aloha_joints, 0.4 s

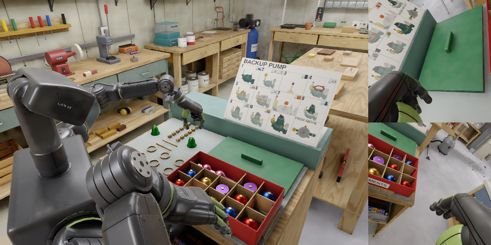R joints 144 78 -72 142 -59 108 -110, 218 -259 1124, 0 0 -100, 100 0 0, 96, tips 15 -12 123, 21 106 124, 4 106 125, -13 107 122, -28 104 102. L joints 102 61 -91 92 96 -60 0, 552 279 990, 3 -1 -100, -85 53 -3, 25, tips 15 -19 124, 15 -75 125, 7 -43 74, -10 -41 66, -21 -39 59. Torso joints 345. Base. Camera 72 -526 1531, 41 77 -48, 87 -49 -3
[1.774, 1.059, -1.595, 1.608, 1.677, -1.042, -0.004, 0.26, 0.015, -0.019, 0.124, 0.015, -0.075, 0.125, 0.007, -0.043, 0.074, -0.010, -0.041, 0.066, -0.021, -0.039, 0.059, 2.521, 1.367, -1.251, 2.485, -1.024, 1.881, -1.926, 1.00, 0.015, -0.012, 0.123, 0.021, 0.106, 0.124, 0.004, 0.106, 0.125, -0.013, 0.107, 0.122, -0.028, 0.104, 0.102, 0.345, 0.000, 0.000, 0.000]

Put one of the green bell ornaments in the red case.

[1.741, 1.114, -1.675, 1.637, 1.564, -0.942, 0.134, 0.26, 0.015, -0.020, 0.124, 0.015, -0.075, 0.125, 0.007, -0.043, 0.073, -0.010, -0.041, 0.065, -0.021, -0.039, 0.059, 2.521, 1.366, -1.251, 2.483, -1.023, 1.882, -1.926, 1.00, 0.015, -0.012, 0.123, 0.021, 0.106, 0.124, 0.004, 0.106, 0.125, -0.013, 0.107, 0.122, -0.028, 0.104, 0.102, 0.344, 0.000, 0.000, 0.000]
